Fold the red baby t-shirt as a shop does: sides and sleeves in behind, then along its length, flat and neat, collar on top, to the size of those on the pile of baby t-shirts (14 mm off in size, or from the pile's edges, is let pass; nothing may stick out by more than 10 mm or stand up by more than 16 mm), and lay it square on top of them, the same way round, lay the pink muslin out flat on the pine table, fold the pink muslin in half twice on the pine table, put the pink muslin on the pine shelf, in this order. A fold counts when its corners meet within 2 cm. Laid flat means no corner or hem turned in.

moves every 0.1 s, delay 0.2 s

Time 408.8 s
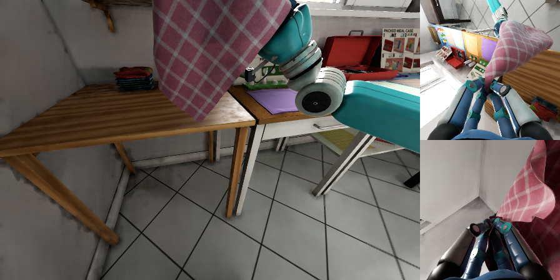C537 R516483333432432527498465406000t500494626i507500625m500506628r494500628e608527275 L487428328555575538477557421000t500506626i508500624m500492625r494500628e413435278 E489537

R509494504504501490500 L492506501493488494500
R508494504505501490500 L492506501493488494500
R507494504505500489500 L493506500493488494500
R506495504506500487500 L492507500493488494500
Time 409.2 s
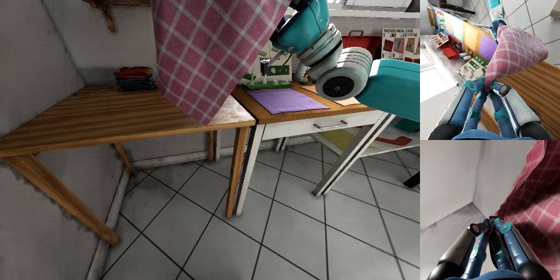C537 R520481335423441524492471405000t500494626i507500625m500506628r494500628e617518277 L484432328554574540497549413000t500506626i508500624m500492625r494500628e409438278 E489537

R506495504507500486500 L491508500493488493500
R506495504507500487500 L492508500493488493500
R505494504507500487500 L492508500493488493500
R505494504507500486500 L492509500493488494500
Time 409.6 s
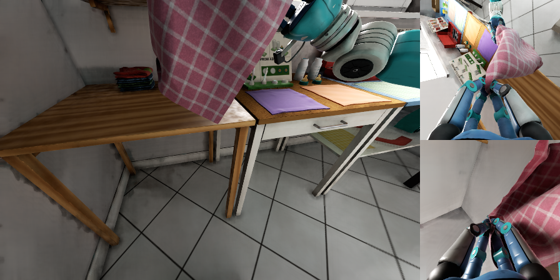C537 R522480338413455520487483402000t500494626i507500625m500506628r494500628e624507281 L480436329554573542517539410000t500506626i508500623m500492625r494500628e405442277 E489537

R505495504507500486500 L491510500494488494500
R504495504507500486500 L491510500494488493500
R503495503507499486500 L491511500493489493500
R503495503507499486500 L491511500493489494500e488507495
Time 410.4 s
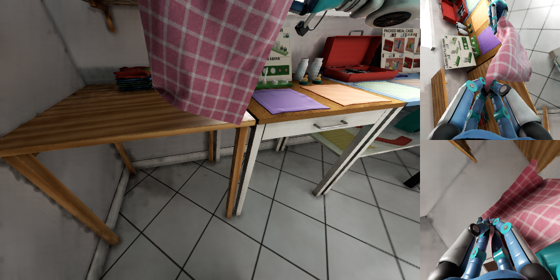C537 R525478341402489513486509401000t500494626i507500625m500507628r494500628e632480286 L473446330552571546554515417000t500505626i508500623m500492625r494500628e395449274 E489537

R500497501504500494500 L496504500497494497500
L498501499
hold
R501498499500500499500
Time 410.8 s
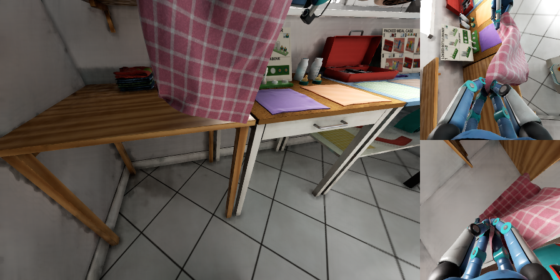C537 R525477342401499513487517402000t500494626i507500625m500507628r494500628e632471287 L470449330552571548563506423000t500506626i508500623m500492625r494500628e392452273 E489537

hold
hold
hold
hold
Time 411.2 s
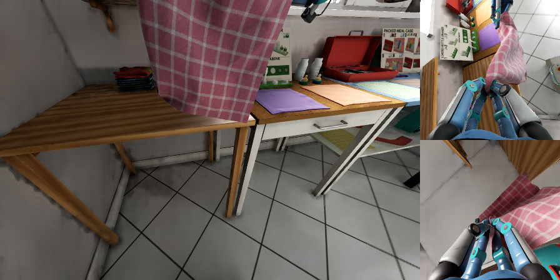C537 R525477342401500513487517402000t500494626i507500625m500507628r494500628e632470287 L470450330552571548563506423000t500506626i508500623m500492625r494500628e392452273 E489537

hold
hold
hold
hold
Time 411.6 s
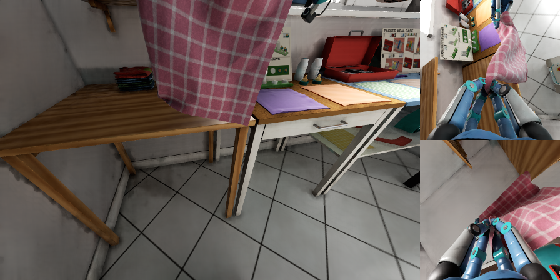C537 R525477342401500513487518402000t500494626i507500625m500507628r494500628e632470287 L470450330552571548563507423000t500505626i508500623m500492625r494500628e392452273 E489537

hold
hold
hold
hold
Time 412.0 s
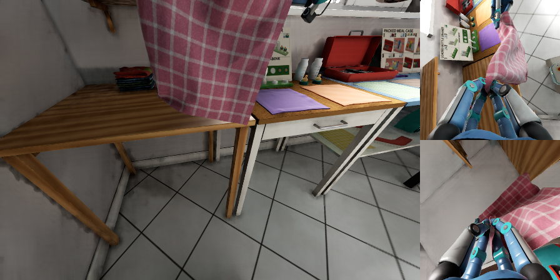C537 R525477342401500513487518402000t500494626i507500625m500507628r494500628e632470287 L470450330552571548563507423000t500505626i508500623m500492625r494500628e392452273 E489537

hold
Le504508504
Le511521511
Le517527513
Le520525513
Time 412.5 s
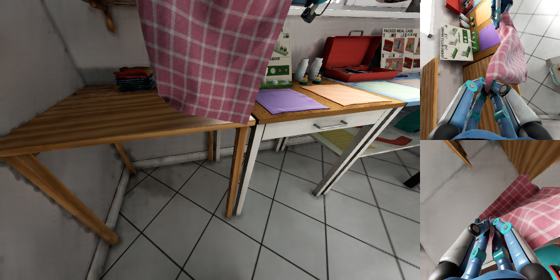C537 R525477342401500513487518402000t500494626i507500625m500507628r494500628e632471287 L470450330552571548563507423000t500505626i508500623m500492625r494500628e392454274 E489537

Le522525512
R500498498 Le524525511
Le523521509
R500498499 L500499499
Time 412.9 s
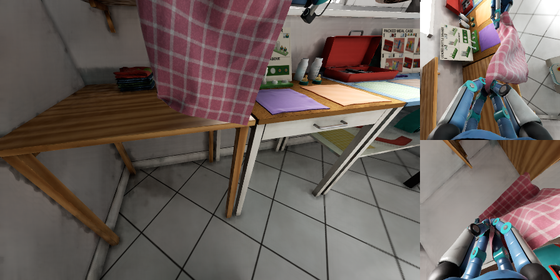C537 R525477342401500513487517402000t500494626i507500625m500507628r494500628e632471287 L470450330552571548563506422000t500505626i508500623m500492625r494500628e401465279 E489537

hold
hold
hold
L501498499
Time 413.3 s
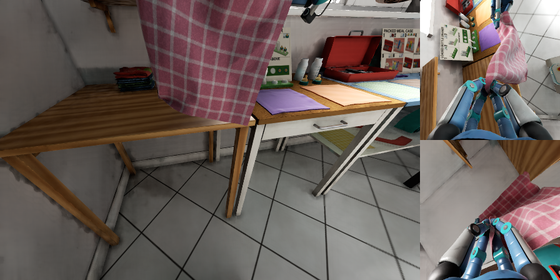C537 R525477342401500513487518402000t500494626i507500625m500507628r494500628e632471287 L470450330552571548563507423000t500505626i508500623m500492625r494500628e406470281 E489537

hold
hold
R500498499500499500500e500507500
Re499519499
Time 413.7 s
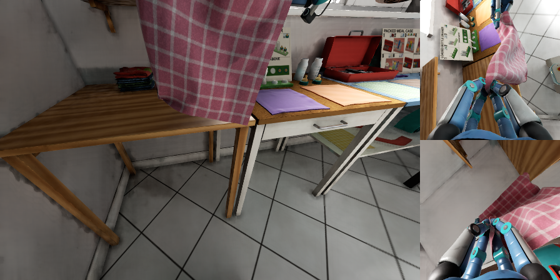C537 R525477342401500513487518402000t500494626i507500625m500507628r494500628e632471287 L470450330552571548563507423000t500505626i508500623m500492625r494500628e406470281 E489537

R500498499e499524498
Re498523498
Re497525498
Re495527498
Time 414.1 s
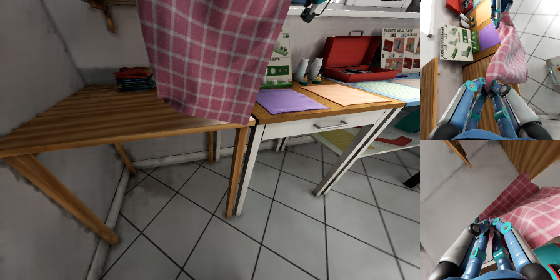C537 R525477342401501512488517402000t500494626i507500625m500507628r494500628e631477287 L470450330552571548563507423000t500505626i508500623m500492625r494500628e406470281 E489537

R500498499500500501500e494528498
Re492528498
R500498499501500500500e490530498
R500497499e487532498
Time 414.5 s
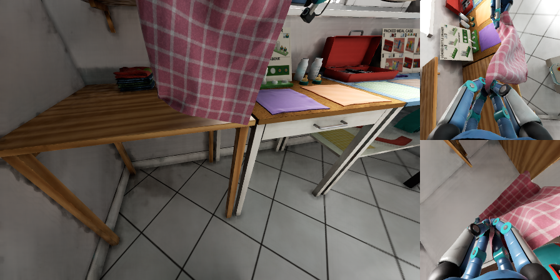C537 R525477342401500512488517402000t500494626i507500625m500507628r494500628e630488286 L470450330552571548563507423000t500505626i508500623m500492625r494500628e406470281 E489537

Re483534499
Re479534499
R500498499e475535499
Re471534500
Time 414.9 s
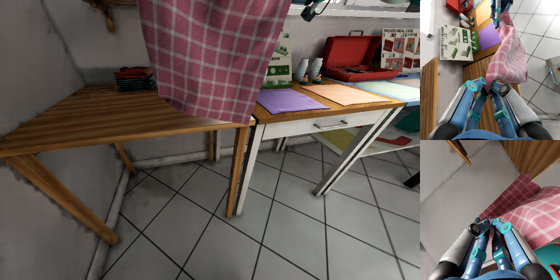C537 R525477342401500512488517402000t500494626i507500625m500507628r494500628e624501285 L470450330552571548563507423000t500505626i508500623m500492625r494500628e406470281 E489537

Re467534500
Re465530501
R500498500
Re491506500
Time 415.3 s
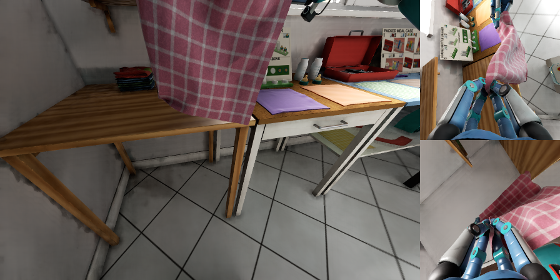C537 R525477342401500512488517402000t500494626i507500625m500507628r494500628e612516284 L470450330552571548563507423000t500505626i508500623m500492625r494500628e406470281 E489537

hold
hold
hold
R499497499502501498500 L498502499498497498500
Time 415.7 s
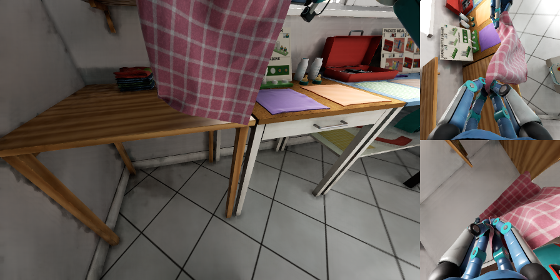C537 R525477342401500512488517402000t500494626i507500625m500507628r494500628e606521285 L470450330552571548563507423000t500505626i508500623m500492625r494500628e406470281 E489537

R498496499503501495500 L496506499497495496500e491506496
R496495499504501493500 L493510499495492494500e487509494
R495495499505501491500 L491513498494490493500e486512493
R495496499506501490500 L490515498494489492500
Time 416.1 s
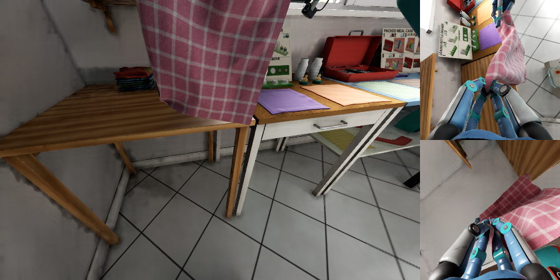C537 R524477342401504514488520403000t500494626i507500625m500507628r494500628e607519285 L469452330552570549567502426000t500506626i508500623m500492625r494500628e405471281 E489537

R495495499506502490500 L490514498494489492500
R495495499506502490500 L490514499493489492500
R495495499506502489500 L491514499493489493500
R494495499506501489500 L491515499493489493500
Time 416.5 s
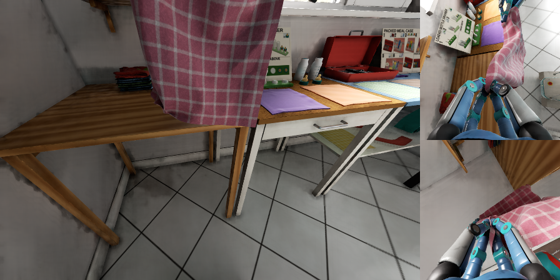C537 R522476343403517517489530405000t500494626i507500625m500507628r494500628e609513289 L465459330552569551577487438000t500505626i508500623m500492625r494500628e400477278 E489537

R495495499506501490500 L491514498494489492500
R495495499506501490500 L491514498494488492500
R495495499506502490500 L491514498494489493500
R495496499505502491500 L491513499494490493500
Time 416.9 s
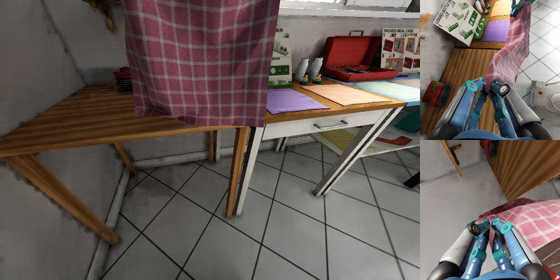C537 R520475343407530521492540409000t500494626i507500625m500507628r494500628e611506293 L461466329552568553584472454000t500506626i508500623m500492625r494500628e398485275 E489537

R495496499505501491500 L492512499494491493500
R496496499504501493500 L494509499495492495500
R498496499503501495500 L496506499497494497500
hold
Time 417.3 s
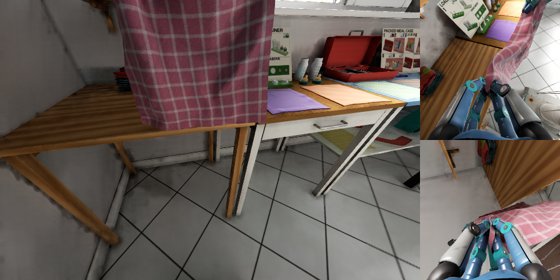C537 R518474343412540526496548412000t500494626i507500625m500507628r494500628e611500297 L457472329551567554586460469000t500506626i508500624m500492625r494500628e396491272 E489537

R500498499
L500498499
hold
hold
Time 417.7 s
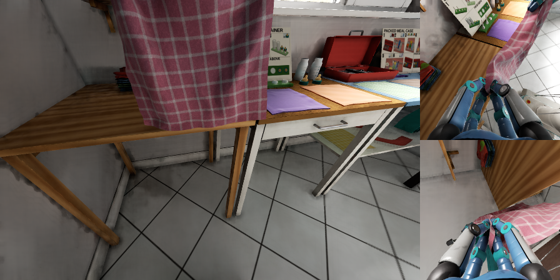C537 R517474343414542527497549413000t500494626i507500625m500507628r494500628e611497298 L456473329550567555587458473000t500506626i508500623m500492625r494500628e395493271 E489537

hold
hold
hold
hold
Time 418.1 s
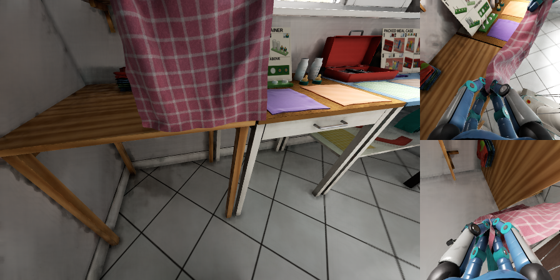C537 R517474343414542527497549413000t500494626i507500625m500507628r494500628e611497298 L456473329550567555587458473000t500506626i508500623m500492625r494500628e395493271 E489537

hold
hold
hold
hold
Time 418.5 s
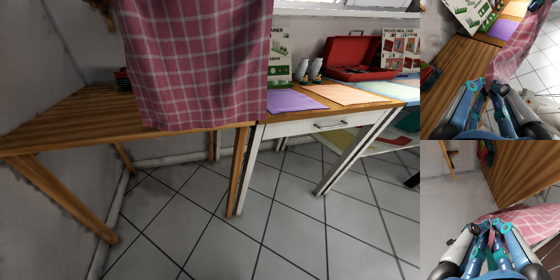C537 R517474343414542527497549413000t500494626i507500625m500507628r494500628e611498298 L456473329550567555587458473000t500506626i508500623m500492625r494500628e395493271 E489537

hold
hold
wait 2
R501498498500500499500 L499499498498498498500
R502499497 L499500496495496496500
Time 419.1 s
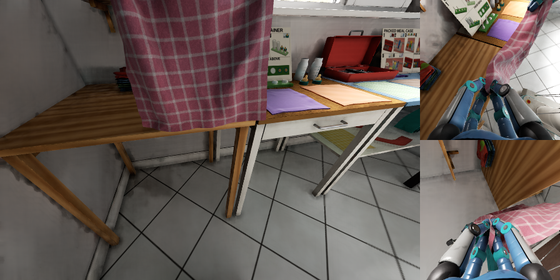C537 R517474343414542527497549413000t500494626i507500625m500507628r494500628e611498298 L456473329550567555587458473000t500506626i508500623m500492625r494500628e395493271 E489537

R503502496500501498500 L498502495492495494500
R504504495500502497500 L498504495491493492500
R504507495500502497500 L498507496490492492500
R503509495500501497500 L498509495490492492500
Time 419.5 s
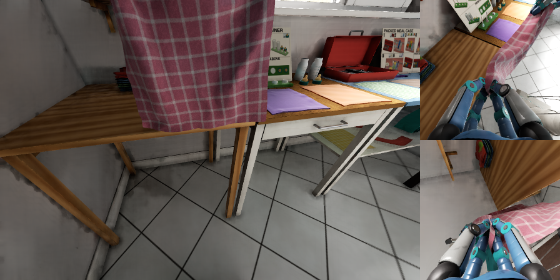C537 R518475342415544528497549413000t500494626i507500625m500507628r494500628e611497298 L456474328551568552585450482000t500506626i508500623m500492625r494500628e395494270 E489537

R503511496500501497500 L498510496490492492500
R502511497500502497500 L498512496490492492500
R501512497 L499513497490493492500
R501514497500501498500 L500515497490493493500
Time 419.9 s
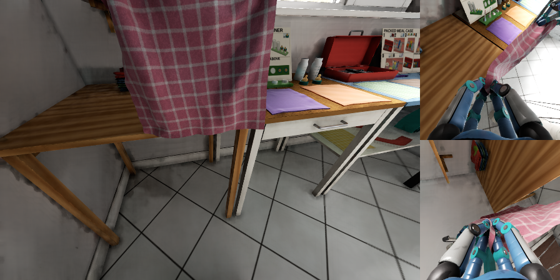C537 R520480341418548530497549413000t500494626i507500625m500507628r494500628e614498296 L455479326554569548579438500000t500506626i508500623m500492625r494500628e396499269 E489537

R501517497500501496500 L500517498490494494500t500479487
R501520498501501495500 L500520499491495495500
R500524498501501495500 L500524499492496496500
R500527498501501496500 L500528499492496496500
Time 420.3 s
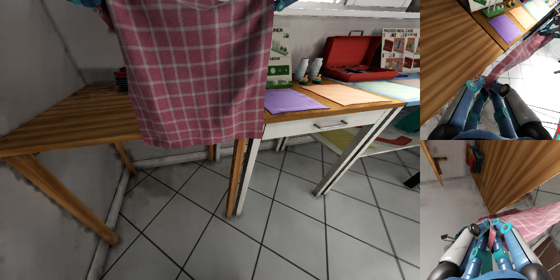C537 R520487340420552532498550413000t500494626i507500625m500507628r494500628e615500294 L455487326556570543571432517000t500506626i508500623m500492625r494500628e397504266 E489537

R500530498501501496500 L500531499492496496500
R500531498501501495500 L500532499492496496500
R499530498501500495500 L500531499493496497500
R499529499501500495500 L499530500493497497500
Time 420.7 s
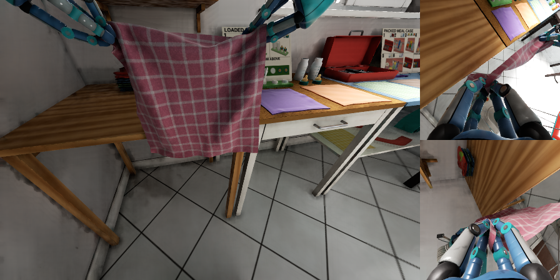C537 R520500340424556534500551414000t500494626i507500625m500507628r494500628e616504290 L455500325559572538566431529000t500506626i508500624m500492625r494500628e398512261 E489537

R500529502501500496500 L499529502495499498500
R499528504501500497500 L499528505496500499500
R498528507501500497500 L499528507497500500500
R498527509502499496500 L498527509497500500500
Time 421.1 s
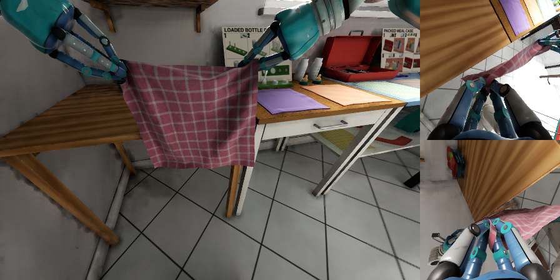C537 R520514340428560534503552415000t500494626i507500625m500507628r494500628e616509287 L455514326560572533562431538000t500506626i508500624m500492625r494500628e400519256 E489537

R498527511501499496500 L497527511497500500500
R497525512501500497500 L497526513497501500500
R497523513501500497500 L497524514
R497522514 L497521515499500500500
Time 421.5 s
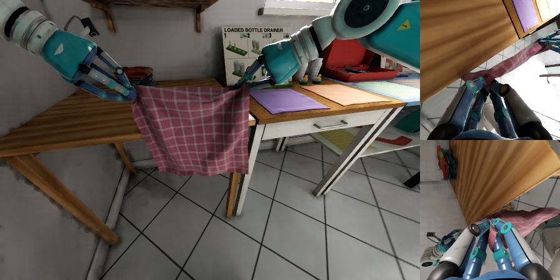C537 R519527345431563535507553416000t500494626i507500625m500507628r494500628e613513286 L454526330561574530562433541000t500506626i508500624m500492625r494500628e402522254 E489537

R497519517 L497519516
R496516517 L497516516
R497511514 L497511514
R498507510 L497507510
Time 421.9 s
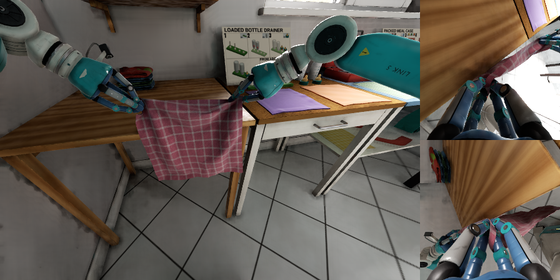C537 R517537351432564535508554416000t500494626i507500625m500507628r494500628e609516287 L452536337561574528562434542000t500506626i508500624m500492625r494500628e404522256 E489537

R499502505 L499502505
R500499501
L500498499
hold
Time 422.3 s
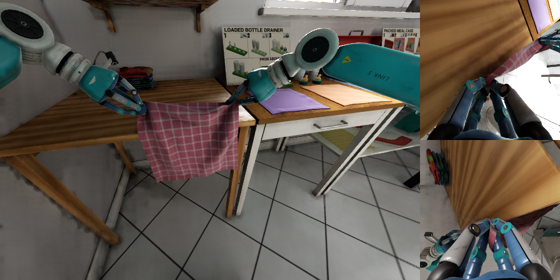C537 R516540355432564535508554416000t500494626i507500625m500507628r494500628e606516288 L451539341561574528562434541000t500506626i508500624m500492625r494500628e406520258 E489537

hold
hold
hold
R501498500
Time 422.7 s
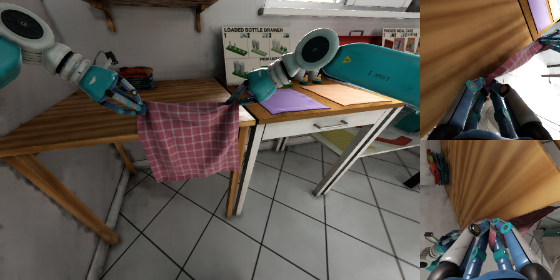C537 R516540355432564535508554416000t500494626i507500625m500507628r494500628e606516288 L451540341561574528562434542000t500506626i508500624m500492625r494500628e406520258 E489537

hold
R500497500
hold
R500498499
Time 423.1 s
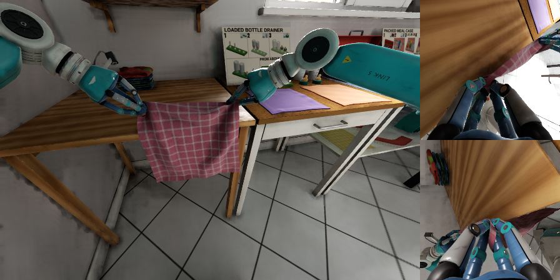C537 R517540355432564535508554416000t500494626i507500625m500507628r494500628e606516288 L451540341561574528562434542000t500506626i508500624m500492625r494500628e406520258 E489537

hold
hold
hold
hold
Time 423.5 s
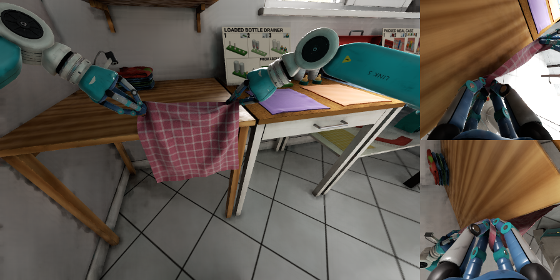C537 R517540355432564535508554416000t500494626i507500625m500507628r494500628e606516288 L451540341561574528562434542000t500506626i508500624m500492625r494500628e406520258 E489537

hold
hold
hold
hold
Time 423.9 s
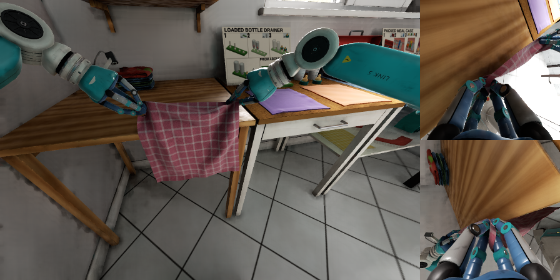C537 R517540355432564535508554416000t500494626i507500625m500507628r494500628e606516288 L451540341561574528562434542000t500506626i508500624m500492625r494500628e406520258 E489537

hold
B502500500
B509500500
B521500500
L500500502499500500500 B533500500
L499500502 B543500500
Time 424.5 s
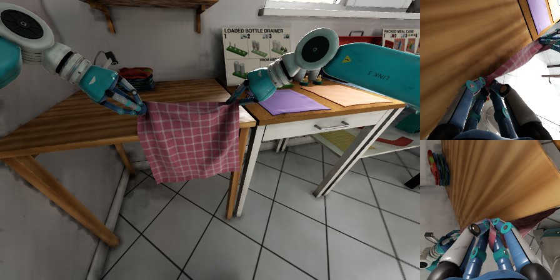C537 R517539355432564535508554416000t500494626i507500625m500507628r494500628e606516288 L451539341561574528562434541000t500506626i508500624m500492625r494500628e406520258 E489537

B552500500
B559500500
B563500500
B565500501
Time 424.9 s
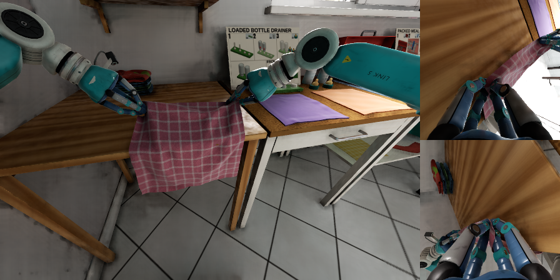C537 R517539355432564535508554416000t500494626i507500625m500507628r494500628e607516286 L451539341561575528562434542000t500506626i508500624m500492625r494500628e406520256 E489537

B564500501
B560500501
B554500501
L501497498 B545500501
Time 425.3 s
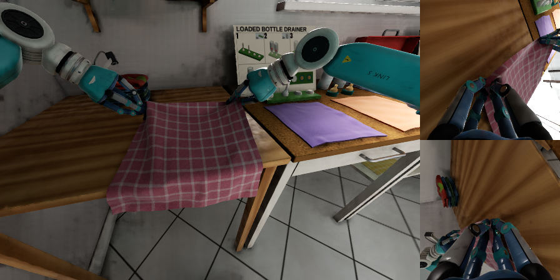C537 R517540355432565535508554416000t500494626i507500625m500507628r494500628e607516285 L451540341561575527562434542000t500506626i508500624m500492625r494500628e406520255 E489537

B535500501
B523500501
hold
hold
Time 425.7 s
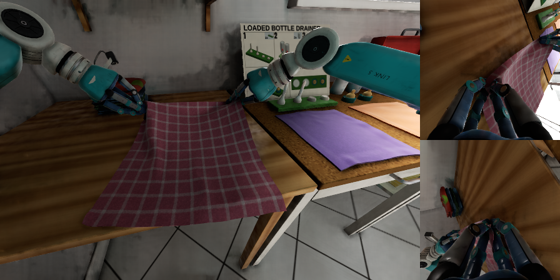C537 R517540355432565535508554416000t500494626i507500625m500507628r494500628e607516287 L451540341561575527562434542000t500506626i508500624m500492625r494500628e406520257 E489537

hold
hold
hold
hold
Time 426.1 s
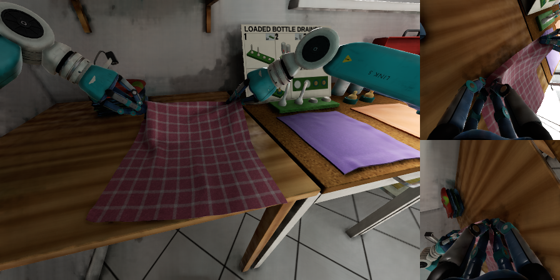C537 R517540355432564535508554416000t500494626i507500625m500507628r494500628e606516289 L451539341561575528562434542000t500506626i508500624m500492625r494500628e406520258 E489537

hold
hold
hold
R500499501 L499499500499499499500
